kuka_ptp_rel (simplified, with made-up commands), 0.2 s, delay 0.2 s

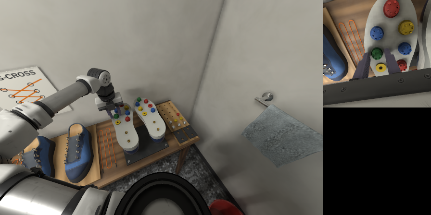R joints -87 104 90 107 77 85 133, 646 254 173, 0 0 -100, 44 -90 0, 33. Torso joints 659. Base. Camera 251 2 640, 70 1 -72, 2 -100 0

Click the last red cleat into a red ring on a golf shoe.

PTP_REL {A1 2.41, A2 1.36, A3 -1.49, A4 -0.03, A5 -1.73, A6 1.01, A7 -2.69}
